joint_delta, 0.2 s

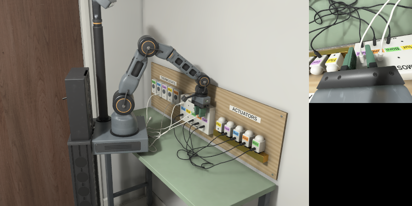R joints 0 18 111 -1 53 -24, 469 0 197, -3 -2 -100, -43 90 0, 27. Torso joints 576. Base. Camera 69 -1516 837, 9 93 -35, 99 -10 0

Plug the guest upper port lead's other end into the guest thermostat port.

R509457523500520491495 B500500500
